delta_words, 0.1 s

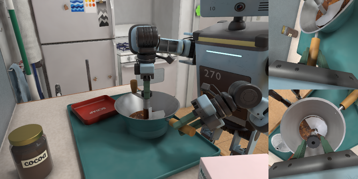R 39 282 661, -1 100 -1, -2 -1 -100, 48. L 134 337 497, -82 57 7, 57 79 24, 27. Base. Camera 439, -1 37 93, 100 3 0

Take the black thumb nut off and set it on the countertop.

R right 1 up 1 cw 28 L right 0 tipaway 0 close 27 B500500500
